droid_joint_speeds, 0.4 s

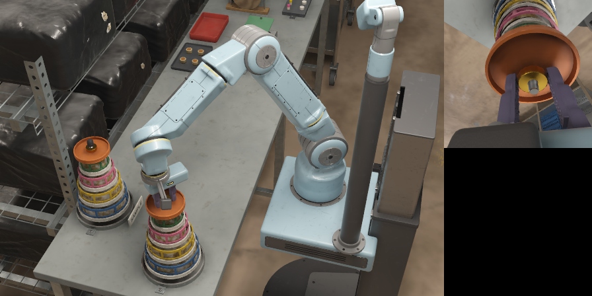R joints -31 25 21 97 -29 70 77, 405 357 256, 0 0 -100, -66 -75 0, 31. Torso joints 516. Base. Camera -85 1289 1382, 24 -70 -68, -95 -30 -3

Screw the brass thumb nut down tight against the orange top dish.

[-0.21, -0.06, -0.37, 0.04, 0.20, -0.04, 1.90, 0.63, -0.003, 0.000, 0.000, 0.000]
